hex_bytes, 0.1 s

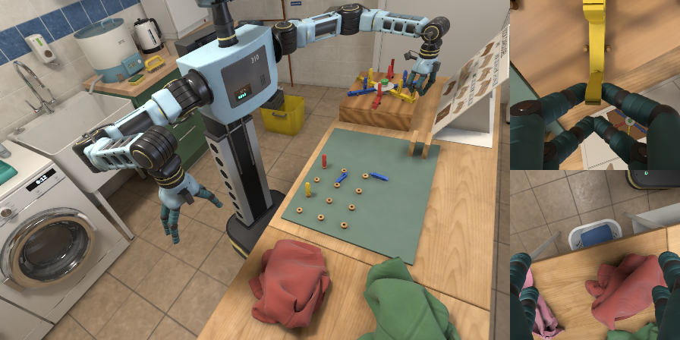R -255 517 418, 0 100 0, 72 0 69, 112, tips 19 -66 131, 19 66 131, -19 66 131, -19 -66 131. L 517 634 991, -5 100 -1, 88 5 47, 5, tips 19 10 128, 19 -11 130, -19 -5 130, -19 4 130. Base. Camera 776, -13 68 72, 98 19 0

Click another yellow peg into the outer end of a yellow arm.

8008008008008008000008008008008008008008008008008008008007FF80280E800800800FFF8008C084D8006F388D8006CD8A680091A8B3800800800
